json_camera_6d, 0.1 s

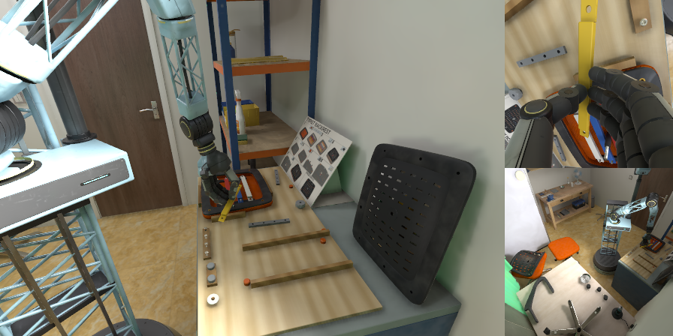R -90 99 919, 33 87 37, -92 20 34, 0, tips 0 -14 177, 30 8 178, 0 8 178, -30 9 178. Base. Camera 588, -5 -90 -43
{"arm": {"position": [-0.090, 0.099, 0.919], "rotation": [-0.218, 0.451, -0.865, -0.919, 0.203, 0.338], "gripper": 0.000, "thumb": [0.000, -0.014, 0.177], "index": [0.030, 0.008, 0.178], "middle": [0.000, 0.008, 0.178], "ring": [-0.030, 0.009, 0.178]}, "base": [0.000, 0.000, 0.000]}

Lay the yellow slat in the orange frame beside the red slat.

{"arm": {"position": [-0.115, 0.072, 0.964], "rotation": [-0.073, 0.451, -0.890, -0.932, 0.286, 0.222], "gripper": 0.000, "thumb": [0.000, -0.001, 0.171], "index": [0.030, 0.003, 0.176], "middle": [0.000, 0.004, 0.176], "ring": [-0.030, 0.004, 0.176]}, "base": [0.000, 0.000, 0.000]}
